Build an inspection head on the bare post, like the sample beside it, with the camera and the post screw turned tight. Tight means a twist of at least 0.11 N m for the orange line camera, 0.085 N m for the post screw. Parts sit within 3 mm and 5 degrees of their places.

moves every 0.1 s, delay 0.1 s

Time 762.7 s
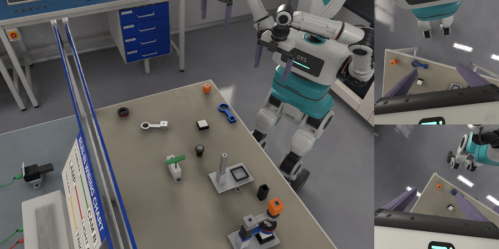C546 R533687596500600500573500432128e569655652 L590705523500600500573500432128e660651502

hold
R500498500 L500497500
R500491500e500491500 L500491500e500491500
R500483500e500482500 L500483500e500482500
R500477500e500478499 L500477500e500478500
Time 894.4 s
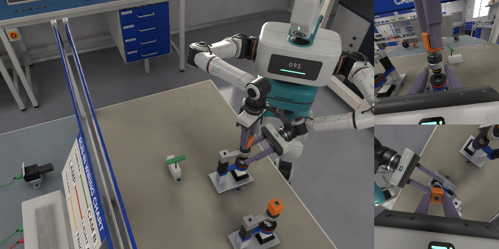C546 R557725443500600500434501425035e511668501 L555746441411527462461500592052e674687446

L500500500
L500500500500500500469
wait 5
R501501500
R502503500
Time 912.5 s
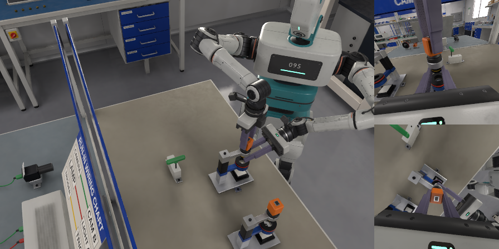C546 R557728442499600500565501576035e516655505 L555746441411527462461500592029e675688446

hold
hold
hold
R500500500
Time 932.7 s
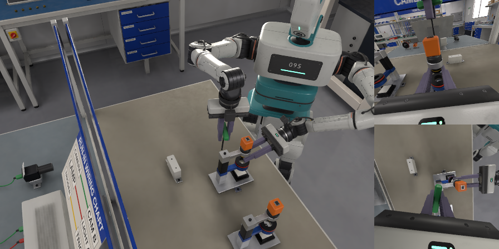C546 R536711434500600500599500513017e512668501 L555746441411527462461500592029e674687446

R503502499500499499500
hold
hold
hold
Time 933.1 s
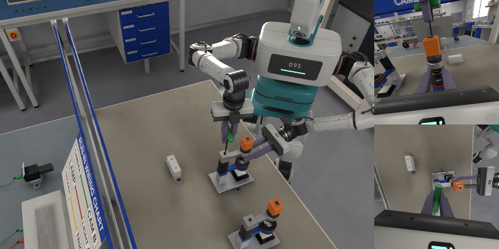C546 R537712433500600500599500515017e512668501 L555746441411527462461500592029e674687446

hold
hold
R499503501500506500500
R499506501500512500500e497500503
R499507500500513500500e498499502
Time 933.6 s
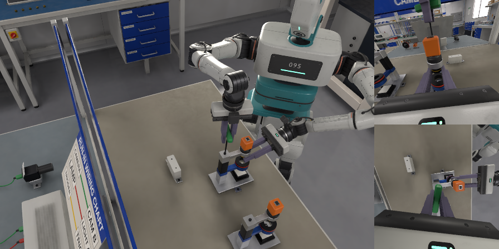C546 R537713434500600500600500506017e512668501 L555746441411527462461500592029e674688446

R500506500500513500500
R500504500500514500500
R500503500500517500500
R500503500501522500500
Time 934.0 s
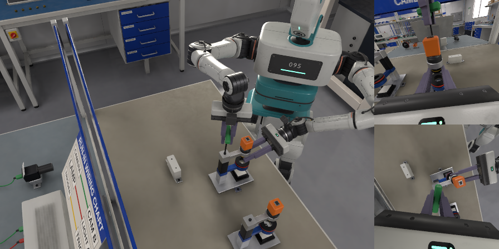C546 R537714434500600499599500483017e511668502 L555746441411527462461500592029e674687446

R500503500501526500500
R500503500500528500500
R500503500500528500500
R500503500501528500500
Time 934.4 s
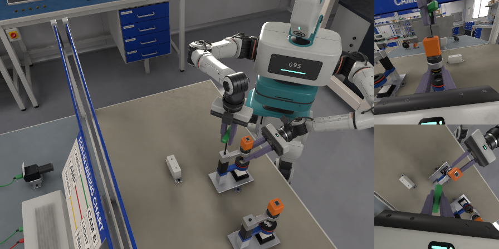C546 R537714434500600499584500445017e511667502 L555746441411527462461500592029e674688446

R500503500501528500500
R500503500500528500500
R500503500500529500500
R500501500500529500500e500496502
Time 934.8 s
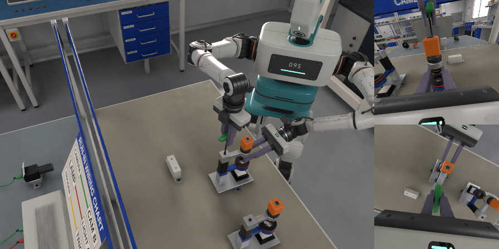C546 R537715434500600500552500415017e512667502 L555746441411527462461500592029e674687446

R500501500500528500500
R500501500500528500500
R500501500500528500500
R500501500500528500500
